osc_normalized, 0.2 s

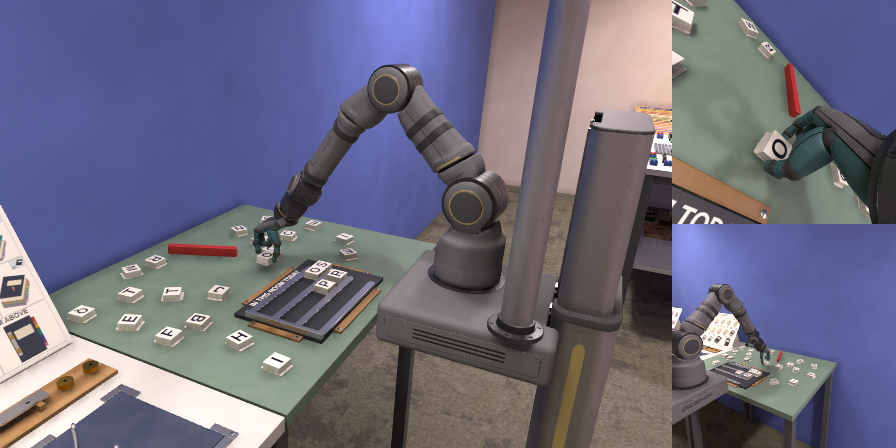R 548 -31 36, -1 0 -100, 99 -15 -1, 18, tips 13 17 104, 14 60 105, 6 37 58. Base. Camera -128 996 587, 40 -84 -35, -90 -44 3

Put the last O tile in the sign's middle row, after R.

[-0.195, -0.070, 0.070, 0.002, -0.012, -0.392, 0.90, -0.003, -0.054, 0.023, -0.010, 0.049, 0.025, 0.000, 0.000, -0.009, 0.000, 0.000, 0.000]
